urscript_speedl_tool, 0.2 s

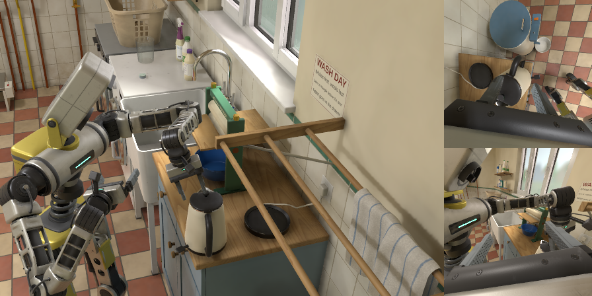R -282 909 1211, 19 7 98, 92 -35 -15, 110. L -62 1039 1308, 31 95 -8, -94 29 -21, 60. Camera 1337, 2 55 84, 100 -3 0

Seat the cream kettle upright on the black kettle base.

speedl(in_tool([0.000, 0.000, 0.000, 0.00, 0.00, 0.00]), a=5) # right
rq_move(0) # right
speedl(in_tool([0.017, -0.004, 0.168, 0.27, -0.65, 0.07]), a=5) # left
rq_move(116) # left
